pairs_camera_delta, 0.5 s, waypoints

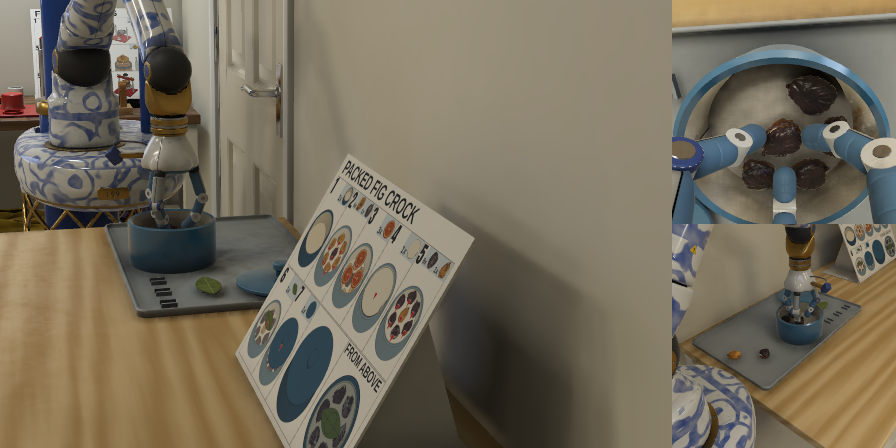R -272 -2 1849, -2 97 25, 29 -24 93, 31, tips 0 -23 147, 20 12 146, -21 12 147. Base. Camera 1341, 1 -97 -25

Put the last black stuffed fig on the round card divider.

position x=+1 y=-15 z=-4 rotation rx=-0.3 ry=+17.9 rz=+4.6 grip=-1 thumb thumb_x=+0 thumb_y=+0 thumb_z=+0 index index_x=+0 index_y=+0 index_z=+0 middle middle_x=+0 middle_y=+0 middle_z=+0 | base forward=+0 left=+0 turn_left=+0.0
